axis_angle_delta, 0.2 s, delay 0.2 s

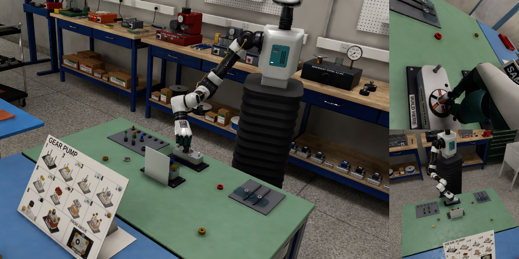R 492 -347 70, 8 6 -100, 86 50 10, 0, tips 15 40 124, 16 55 126, 7 45 63, -10 43 56, -22 42 51. Base. Camera 2000 6 905, -89 -19 -43, -25 96 9

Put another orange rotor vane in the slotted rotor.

position: 0.0 0.0 -0.1; gripper: 0.7; thumb: 0.0 -0.9 0.0; index: -0.1 0.9 -0.1; middle: 0.0 -0.2 0.3; ring: 0.0 -0.1 0.3; little: 0.1 -0.1 0.2
base: 0.0 0.0 0.0
